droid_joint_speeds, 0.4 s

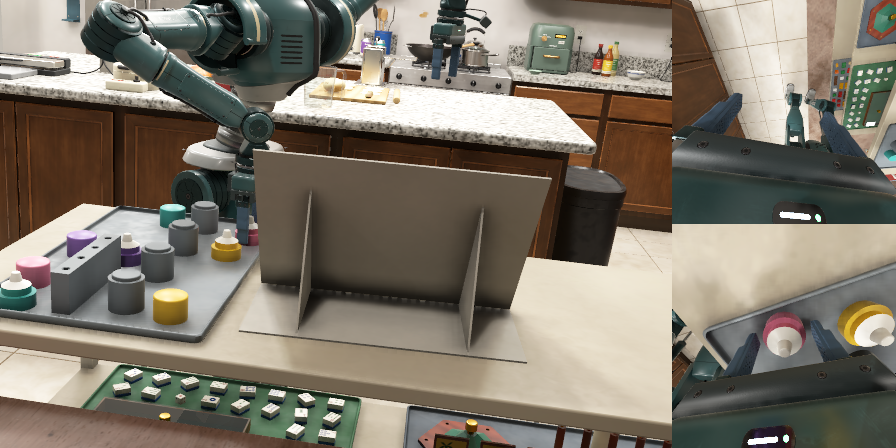R joints 47 94 -84 131 -114 61 28, 250 -377 26, 0 0 -100, 26 -97 0, 72. L joints -22 127 34 117 123 -80 42, 372 282 310, 0 0 -100, 0 -100 0, 110. Torso joints 449. Base. Camera 1040 -1583 494, -43 85 -29, 88 47 8

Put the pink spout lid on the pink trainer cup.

[-0.01, -0.02, -0.01, -0.02, -0.01, -0.01, 0.01, 0.71, 0.00, 0.00, 0.00, 0.00, 0.00, 0.00, 0.00, 0.00, 0.000, 0.000, 0.000, 0.000]
